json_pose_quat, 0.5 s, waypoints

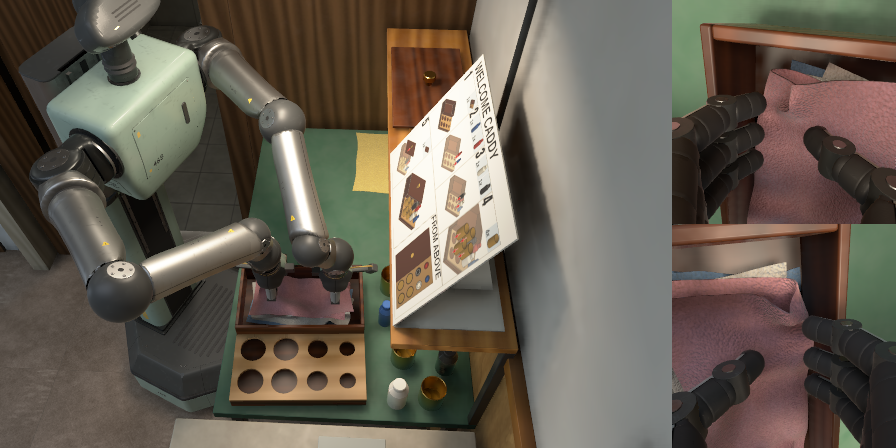R 423 -76 867, -14 28 -95, -42 85 32, 27, tips 0 -23 145, 23 21 147, 0 21 146, -23 21 146. L 559 -13 861, -15 28 -95, 43 -85 -32, 27, tips 0 23 145, 23 -21 147, 0 -21 147, -23 -21 147. Base. Camera 908 -696 2065, -28 55 -78, 89 45 0
{"right": {"position": [0.423, -0.076, 0.867], "rotation": [0.038, 0.223, -0.961, -0.156], "gripper": 0.027, "thumb": [0.000, -0.023, 0.145], "index": [0.023, 0.021, 0.147], "middle": [0.000, 0.021, 0.146], "ring": [-0.023, 0.021, 0.146]}, "left": {"position": [0.559, -0.013, 0.861], "rotation": [0.155, -0.960, -0.228, 0.040], "gripper": 0.027, "thumb": [0.000, 0.023, 0.145], "index": [0.023, -0.021, 0.147], "middle": [0.000, -0.021, 0.147], "ring": [-0.023, -0.021, 0.147]}, "base": [0.000, 0.000, 0.000]}

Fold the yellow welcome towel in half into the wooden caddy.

{"right": {"position": [0.427, -0.083, 0.936], "rotation": [0.003, 0.225, -0.974, -0.005]}, "left": {"position": [0.561, -0.018, 0.932], "rotation": [-0.004, -0.973, -0.231, 0.003], "index": [0.023, -0.021, 0.146], "middle": [0.000, -0.022, 0.147]}}
